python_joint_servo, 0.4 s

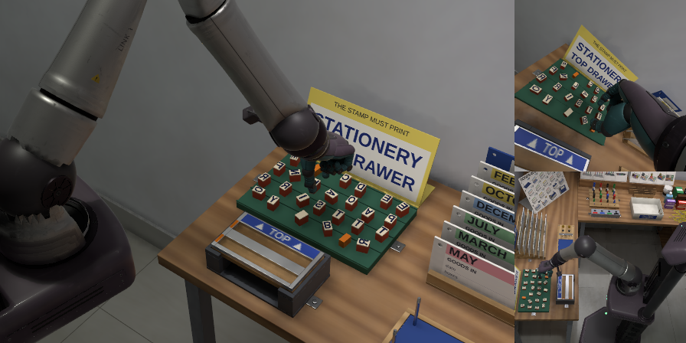R joints -11 50 -27 110 114 34 -125, 555 -33 133, 0 0 -100, 96 28 0, 18, tips 15 23 124, 16 70 126, 6 44 74, -10 40 66, -21 39 60. Torso joints 817. Base. Camera -167 -778 1087, 46 59 -67, 77 -63 -3
arm.servo_j([-0.187, 0.868, -0.475, 1.912, 1.998, 0.591, -2.179])
arm.gripper.move(0.018)
arm.move_thumb(0.015, 0.023, 0.124)
arm.move_index(0.016, 0.070, 0.126)
arm.move_middle(0.006, 0.044, 0.074)
arm.move_ring(-0.010, 0.040, 0.066)
arm.move_little(-0.021, 0.039, 0.060)
torso.move(0.817)
base.move(0.000, 0.000, 0.000)

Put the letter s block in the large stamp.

arm.servo_j([-0.234, 1.073, -0.420, 1.743, 2.153, 0.562, -2.224])
arm.move_index(0.015, 0.069, 0.125)
arm.move_ring(-0.010, 0.040, 0.065)
